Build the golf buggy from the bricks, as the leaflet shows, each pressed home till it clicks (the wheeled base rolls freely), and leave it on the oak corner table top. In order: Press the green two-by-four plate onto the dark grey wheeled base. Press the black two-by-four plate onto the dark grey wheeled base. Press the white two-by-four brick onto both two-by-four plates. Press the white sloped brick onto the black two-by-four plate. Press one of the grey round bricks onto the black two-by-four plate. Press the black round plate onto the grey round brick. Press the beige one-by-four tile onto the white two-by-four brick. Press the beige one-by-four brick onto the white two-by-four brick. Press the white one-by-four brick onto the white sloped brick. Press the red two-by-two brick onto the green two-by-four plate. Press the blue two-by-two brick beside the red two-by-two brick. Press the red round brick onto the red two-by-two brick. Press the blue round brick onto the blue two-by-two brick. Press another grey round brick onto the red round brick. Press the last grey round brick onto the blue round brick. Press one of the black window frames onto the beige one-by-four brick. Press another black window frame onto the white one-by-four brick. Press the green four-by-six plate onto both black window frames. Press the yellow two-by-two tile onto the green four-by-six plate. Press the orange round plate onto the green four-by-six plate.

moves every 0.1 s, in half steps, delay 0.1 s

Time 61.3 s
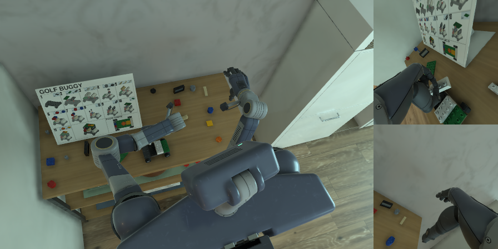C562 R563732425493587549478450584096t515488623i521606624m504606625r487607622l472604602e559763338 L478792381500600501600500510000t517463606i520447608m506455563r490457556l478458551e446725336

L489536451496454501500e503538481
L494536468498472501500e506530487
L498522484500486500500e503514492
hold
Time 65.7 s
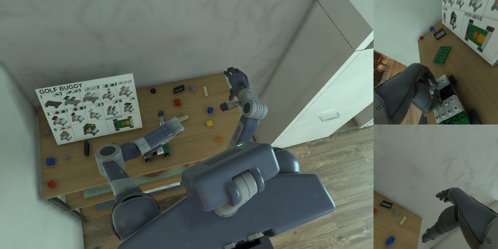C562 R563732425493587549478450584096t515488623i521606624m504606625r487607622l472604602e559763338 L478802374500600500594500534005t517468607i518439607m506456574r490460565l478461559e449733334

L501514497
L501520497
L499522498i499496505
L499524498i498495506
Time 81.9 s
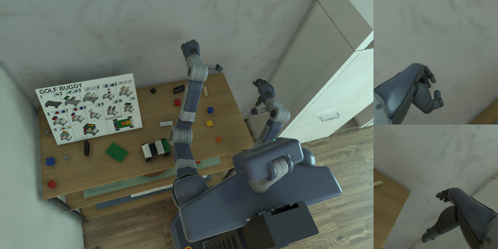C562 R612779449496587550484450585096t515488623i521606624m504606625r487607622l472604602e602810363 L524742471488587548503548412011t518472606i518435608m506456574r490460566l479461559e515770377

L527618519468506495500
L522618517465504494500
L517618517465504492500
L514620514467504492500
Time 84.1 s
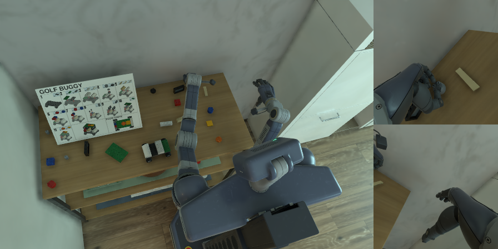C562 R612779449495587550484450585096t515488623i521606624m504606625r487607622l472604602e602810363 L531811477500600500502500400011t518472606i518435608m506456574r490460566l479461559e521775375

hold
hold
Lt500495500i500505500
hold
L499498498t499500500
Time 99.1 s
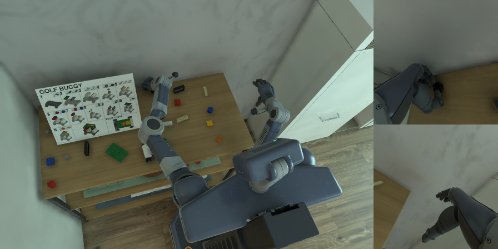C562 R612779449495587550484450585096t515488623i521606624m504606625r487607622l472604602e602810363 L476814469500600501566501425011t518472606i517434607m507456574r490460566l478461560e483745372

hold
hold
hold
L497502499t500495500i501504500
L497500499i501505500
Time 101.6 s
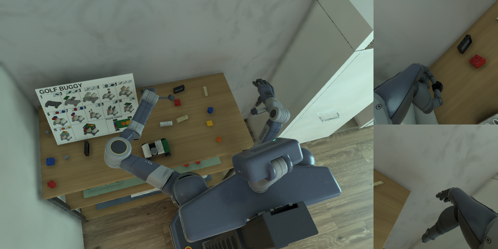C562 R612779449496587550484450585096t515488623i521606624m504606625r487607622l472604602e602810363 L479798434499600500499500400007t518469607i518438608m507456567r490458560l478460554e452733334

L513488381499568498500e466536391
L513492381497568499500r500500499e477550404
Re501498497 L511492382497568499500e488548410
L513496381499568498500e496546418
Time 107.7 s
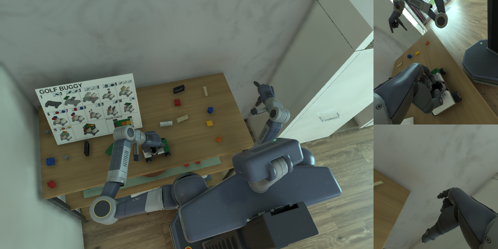C562 R612779449496587550484450585072t515488623i515605624m506544574r490540566l478539560e602810363 L484800374500600500405500469007t518469607i518438608m507456568r490459560l479460554e448752294

R504414494t500511501i500484497 L502494499t500501500i500499500
R505396490t500511499i500488488 L502492499t500503500i500497500
R506384483t500510494i501488484 L502486499
R508384477t500512487i501491487 L502478499m500500502r500500502l500500501
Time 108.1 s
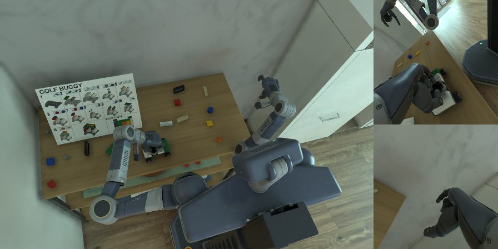C562 R612761448496586550484450585049t515500624i515585620m506544574r490540566l478539560e597799380 L484799374500600500405500469009t518471607i518437608m507456568r490459560l479460554e448752294

R511396474t500512484i500497494 L497470499500498500500m500500504r500501503l500501502
R511410474t501508490i500501500e467392554 L492466501500494500500m500500505r500501505l500502503e499480498
R511414474t500503499i501496499m500500499l501501499e405362520 L484464504500488500500t499499500r500501503e496476495
R508410471t500502498i500499500m500499500l501500500e386334494 L461458511500472500500r500500502l500500502e501476487
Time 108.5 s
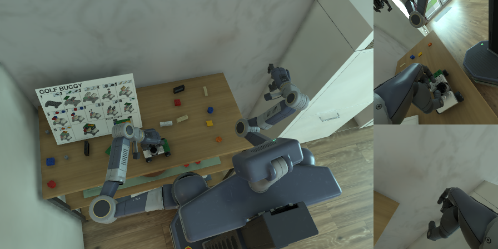C562 R614738443496587550484450585030t516515609i516578608m506544574r490540566l478539560e593775398 L483793374500600500406500467012t518472607i518435608m507456572r490460563l479461556e448749294

R505408470t499502498i500498499m500500499e412340479 L438454516500456500500m499500501r500500502e505474479
R498446507t500499498i500501500m500500501e434404464 L420456521500446500500l501500502e501472476
R488500556t500499500i500499500e450476460 L409462525500440500500e503472481
R486542562t500503500i500496499m500500498r500501498l500501498e469530469 L403472532500438500500m500500501l500500501e504474488
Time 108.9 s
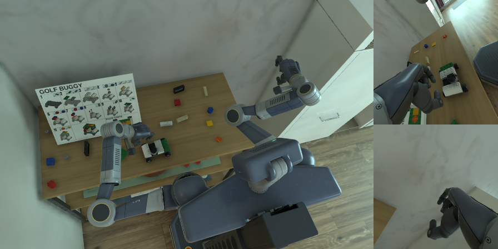C562 R614721442495587550484450585028t516517608i516575607m506543574r490540566l479539560e571744392 L467783379500600500424500435011t517472607i518435608m506456574r490460566l479461559e449741289

R491562538t500499500i500501500m499500500r500501500l500501500e483554479 L400478531501436502500e502476495
R498546516t501501498m500500501r500500501 L399482527501436502500e502474499
R503518501m500500501l500499501 L401486526501438502500e500474506
L401490528501438502500e498476516
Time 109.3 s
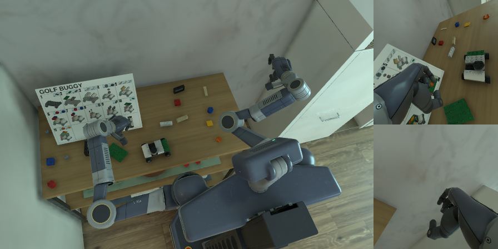C562 R612731449495587550484450585027t516517607i516576607m506543574r490540566l479540560e569751389 L444779386501600499463500407011t517471607i518435608m506457574r490460566l478461559e449735288

L403492527501436502500e497476520
L415494525501442502500e499470524
R503500501 L431496521501450502500
Rt499500500 L459498512501468502500
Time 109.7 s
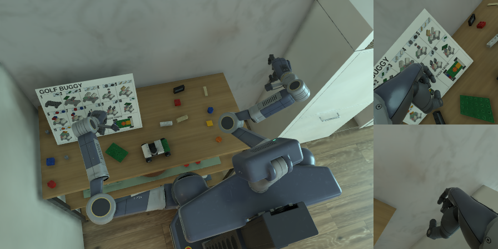C562 R612731449496587550484450585027t517518606i516576607m506544574r490540566l479539560e569751389 L426777391501600500503500400011t517471607i518435608m506457574r490460566l478461559e449731292

L488498503
hold
L504498499
hold
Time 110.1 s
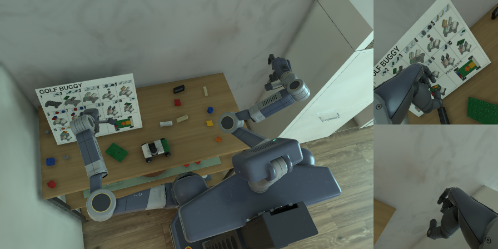C562 R612731449496587550484450585027t516518606i516576607m506544574r490540566l479539560e569751389 L420777393500600500517500402011t517471607i518435608m506457574r490460566l478461559e449729294

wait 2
R504500500 L504500500
hold
L504498499
R504500499
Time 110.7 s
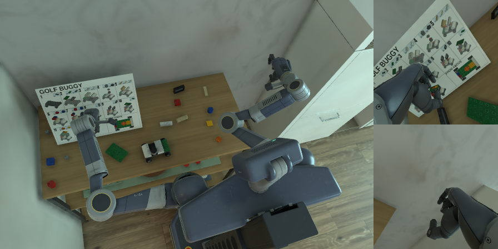C562 R612731450496587550484450585027t516518606i516576607m506544574r490540566l479539560e569751390 L420777393500600500517500402011t517471607i518435608m506457574r490460566l478461559e449729294

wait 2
R499494503501498497500
R489486511503492492500
R478476521508488488500e509506507
R467466530512482482500e513510510
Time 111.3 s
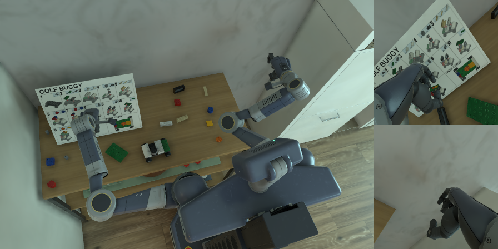C562 R610729452497586551478449583027t516518606i516576607m506544574r490540566l479539560e570752390 L420777393500600500517500402011t517471607i518435608m506457574r490460566l478461559e449729294

R454462535514476475500e513508510
R441458541515470473500e519508516
R425460545514466469500e525510520
R413470545514462464500e524512518
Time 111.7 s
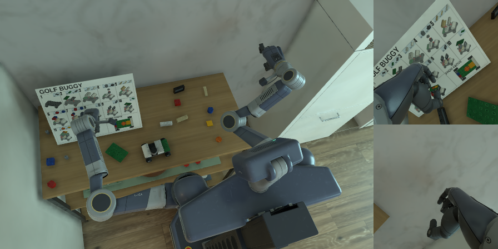C562 R600722459502581559457448574027t516518606i516576607m506544574r490540566l479539560e572753393 L420777393500600500517500402011t517471607i518435608m506457574r490460566l478461559e449729293

R402484545514458464500e524512516
R393500544509454464500e529516519
R387520540505452464500e534516521
R390542537499450466500e537512522
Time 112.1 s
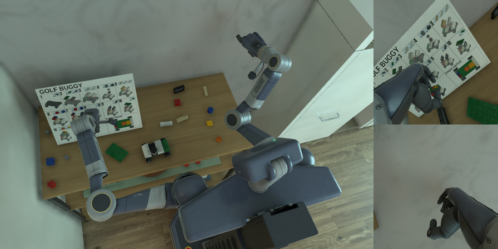C562 R575718471504575567420463547027t516518606i516576607m506544574r490540566l479539560e580756398 L420777393500600500517500402011t517471607i518435608m506457574r490460566l478461559e449729293

R397566532494452468500e541514522
R408588528489454472500e540516519
R423606522484456476500e539514517
R442616516479460480500e538512515
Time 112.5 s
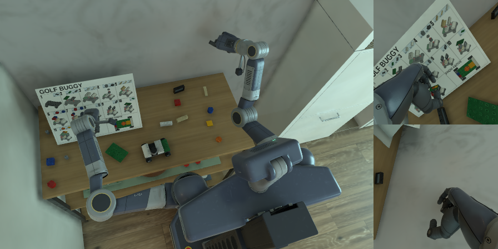C562 R552735478500579562402488516027t516518606i516576607m506544574r490540566l479539560e589758403 L420777393500600500517500402011t517471607i518435608m506457574r490460566l478461559e449729293

R461624511477468485500e540516514
R477626507474474489500e540512514
R493622503473478491500e537508511
R506614500474484495500e532508511
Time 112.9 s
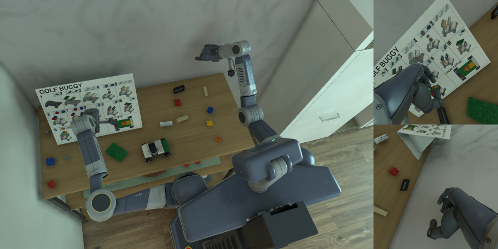C562 R544763480498589546400501494027t516518606i516576607m506544574r490540566l479539560e597760406 L420777393500600500517500402011t517471607i518435608m506457574r490460566l478461559e449729293

R514604499475490497500e529506508
R521590498476494499500e526502505
R523574498481496501500e522502506
R522560496486498501500e517504504
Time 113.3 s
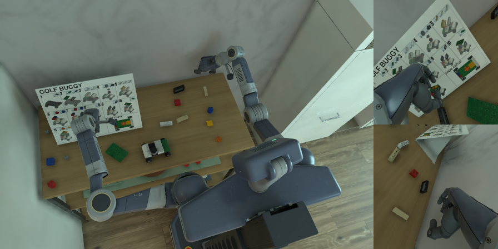C562 R546783480498595530401502487027t516518606i516576607m506544574r490540566l479539560e602761407 L420777393500600500517500402011t517471607i518435608m506457574r490460566l478461559e449729293

R517544495489500500500e512500504
R514524497492502501500
R507510497
hold
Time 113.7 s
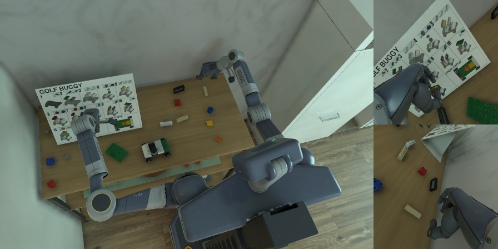C562 R550794479497598520401500487027t516518606i516576607m506544574r490540566l479539560e605762408 L420777393500600500517500402011t517471607i518435608m506457574r490460566l478461559e449729293

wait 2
R504498499
hold
R503506497
R503524497
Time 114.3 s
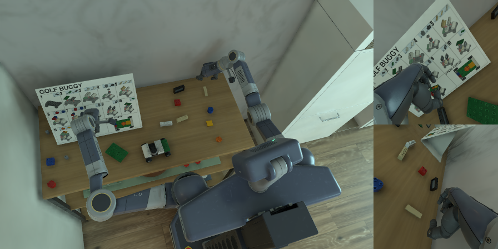C562 R550795479497598520401500487027t516518606i516576607m506544574r490540566l479539560e605763408 L420777393500600500517500402011t517471607i518435608m506457574r490460566l478461559e449729293

R503542497
R503556497500498500500
R504554499
R503544497
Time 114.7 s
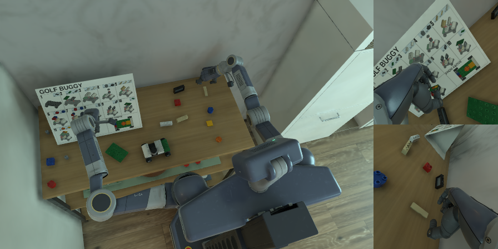C562 R550806479497598520401500486027t516518606i516576607m506544574r490540566l479539560e605767406 L420777393500600500517500402011t517471607i518435608m506457574r490460566l478461559e449729293

R501526497
R501510497
hold
hold
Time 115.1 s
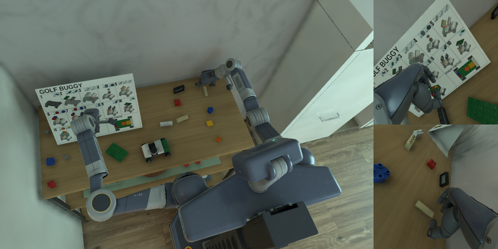C562 R550810479497598521401500486027t516518606i516576607m506544574r490540566l479539560e605768406 L420777393500600500517500402011t517471607i518435608m506457574r490460566l478461559e449729293

hold
hold
hold
R503496497
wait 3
R503514497
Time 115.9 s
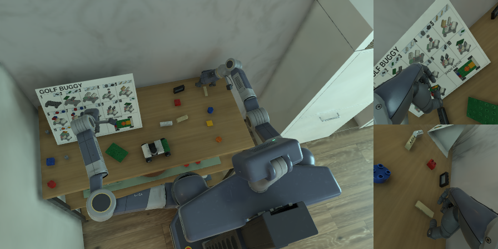C562 R550809479497598520401500486027t516518606i516576607m506544574r490540566l479539560e605769406 L420777393500600500517500402011t517471607i518435608m506457574r490460566l478461559e449729293

R501526497
R501526497
R502518499
R504512499
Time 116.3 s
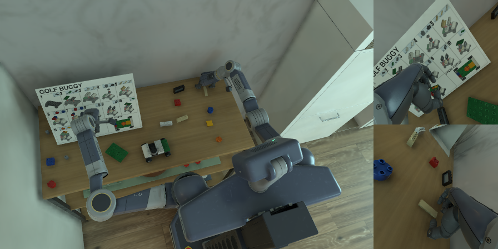C562 R550815479497598520401500486027t516518606i516576607m506544574r490540566l479539560e605770405 L420777393500600500517500402011t517471607i518435608m506457574r490460566l478461559e449729293

R503506497
R503504497
R503506497
Ri500500501
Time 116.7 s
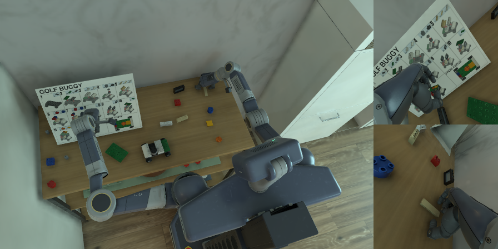C562 R550816479497598521401500486027t516518606i516576607m506544574r490540566l479539560e605770405 L420777393500600500517500402011t517471607i518435608m506457574r490460566l478461559e449729293

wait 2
R505502496
R505498496i499501502
R505496496
R503494497i500501501
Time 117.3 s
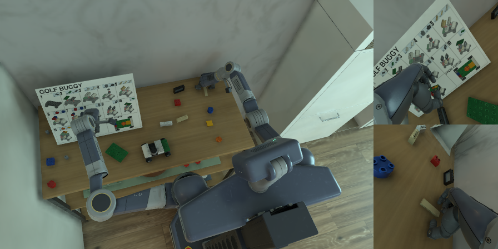C562 R550815479497598521401500486027t516518606i516576608m506544574r490540566l479539560e605770405 L420777393500600500517500402011t517471607i518435608m506457574r490460566l478461559e449729293

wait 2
Ri500500499
Ri500499499
Rt501504500i500498499
Ri501495500
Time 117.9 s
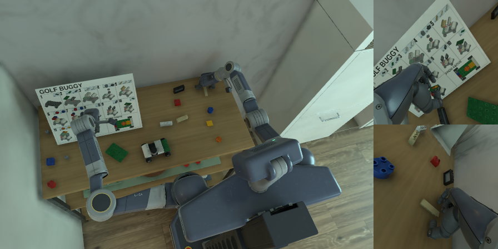C562 R550815479497598520401500486027t516518606i516577608m506544574r490540566l479539560e605770405 L420777393500600500517500402011t517471607i518435608m506457574r490460566l478461559e449729293

Rt501504500
Ri500495500
Rt500502500i500495500
Ri500495500
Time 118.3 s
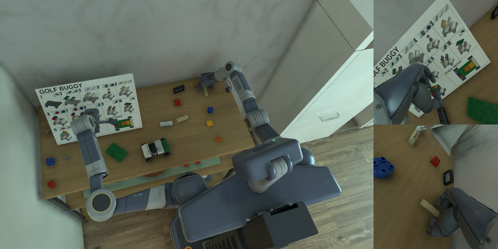C562 R550815479497598521401500486020t517522606i517571608m506544574r490540566l479539560e605770405 L420777393500600500517500402011t517471607i518435608m506457574r490460566l478461559e449729293

Rt499496500i500495500
Ri501495500
Ri501495500
Ri501495500
